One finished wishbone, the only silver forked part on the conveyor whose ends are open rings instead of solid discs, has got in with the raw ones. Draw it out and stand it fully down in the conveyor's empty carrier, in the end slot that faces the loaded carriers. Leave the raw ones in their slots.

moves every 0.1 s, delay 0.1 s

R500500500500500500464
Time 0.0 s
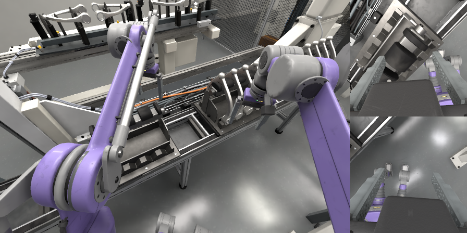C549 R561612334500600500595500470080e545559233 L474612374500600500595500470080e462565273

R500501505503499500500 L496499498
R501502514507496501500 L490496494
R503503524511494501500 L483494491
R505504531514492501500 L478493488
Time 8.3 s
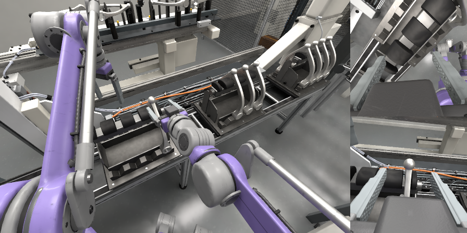C549 R485603351457534583589500546080e550556207 L440601356500600500595500470080e458558258

R502499497
hold
hold
hold
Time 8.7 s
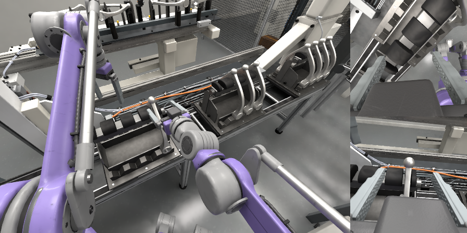C549 R487602349457534583589500546080e551556203 L440601356500600500595500470080e458558257

hold
hold
hold
hold
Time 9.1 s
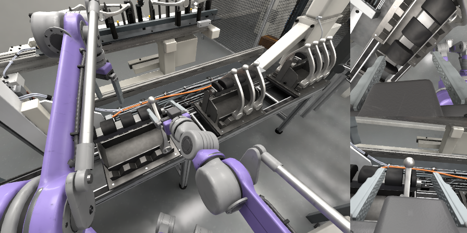C549 R486602349457534583589500546080e551556203 L440601356500600500595500470080e458558257

hold
hold
hold
hold
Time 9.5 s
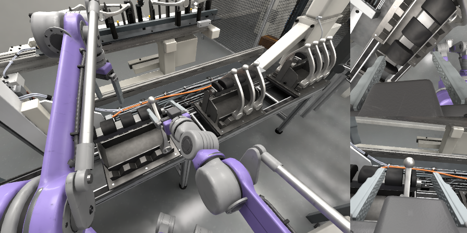C549 R486602349457534583589500546080e551556203 L440601356500600500595500470080e458558257

done
